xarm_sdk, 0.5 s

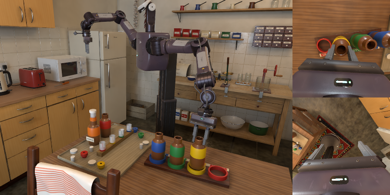R 487 -337 494, 0 0 -100, 0 -100 0, 110. L 82 780 177, 21 14 -97, 58 -82 0, 39. Base. Camera 613 1502 646, -33 -90 -29, -94 33 3
right.set_servo_cartesian([487.3, -336.9, 494.5, 180.0, 0.1, 0.0])
right.set_gripper_position(850)
left.set_servo_cartesian([81.8, 779.7, 177.3, 179.7, -14.5, 35.3])
left.set_gripper_position(301)
base.move(0.0, 0.0, 0.0)

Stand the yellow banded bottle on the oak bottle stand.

right.set_servo_cartesian([487.9, -336.8, 494.5, 180.0, 0.0, 0.0])
left.set_servo_cartesian([80.5, 778.5, 164.7, 179.9, -16.3, 35.1])
left.set_gripper_position(225)
base.move(0.0, -0.1, 0.0)
